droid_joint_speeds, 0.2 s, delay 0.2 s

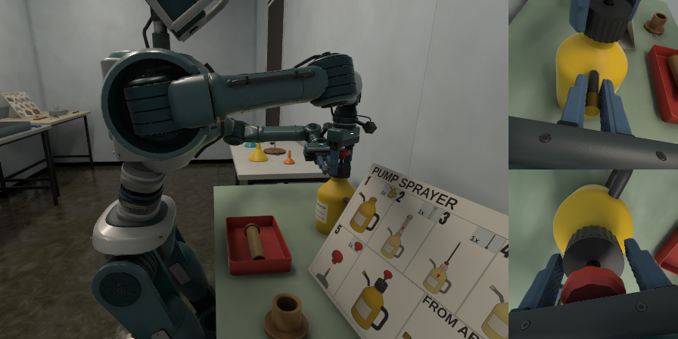R joints 99 -4 -104 61 -75 82 -66, 508 64 198, 0 -1 -100, -78 -62 1, 67. L joints 44 43 -42 78 119 -75 102, 510 156 165, -2 -90 -43, -100 2 -1, 16. Torso joints 427. Base. Camera 132 -750 448, 14 95 -29, 99 -14 1

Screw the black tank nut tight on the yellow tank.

[-0.02, 0.03, 0.04, 0.02, -0.04, 0.02, -0.58, 0.58, 0.00, 0.00, 0.00, 0.00, 0.00, 0.00, 0.00, 0.93, 0.000, 0.000, 0.000, 0.00]
